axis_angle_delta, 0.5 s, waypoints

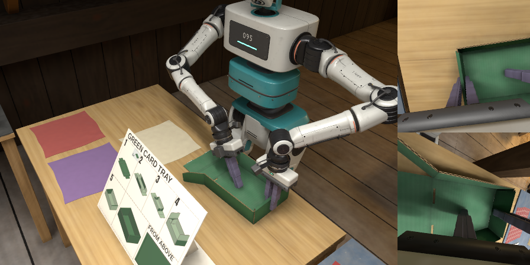R 376 234 16, -1 50 -86, -4 86 50, 0. L 369 379 32, 0 0 -100, 5 -100 0, 12. Base. Camera 1053 871 920, -50 -64 -59, -79 62 0

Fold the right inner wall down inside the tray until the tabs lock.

right position: -0.4 -0.1 -1.6; rotation: -0.87 0.48 0.12 1.3; gripper: 0.0
left position: 0.1 0.2 -0.1; rotation: -1.00 -0.02 0.07 0.1; gripper: 0.8
base: 0.0 0.0 0.0
